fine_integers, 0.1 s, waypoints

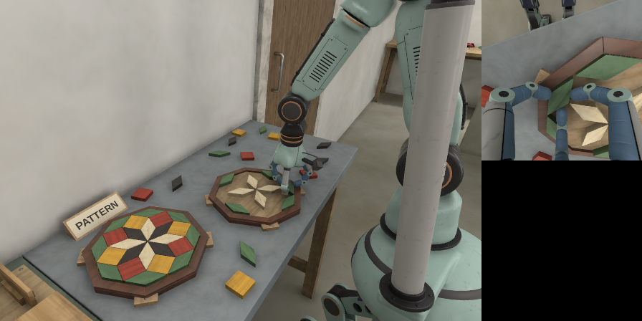R 266 75 21, -1 -5 -100, 52 85 -5, 32, tips 0 -26 133, 20 11 132, -20 12 133. Base. Camera -164 699 525, 62 -61 -49, -69 -72 3
26638,7535,2142,8483,30204,-749,3207,0,-2599,13258,1995,1147,13236,-1993,1167,13258,0,0,0

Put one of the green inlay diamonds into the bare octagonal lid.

26594,7573,2146,8473,30212,-740,3948,0,-3059,13248,2405,1402,13245,-2405,1427,13269,34,-47,0
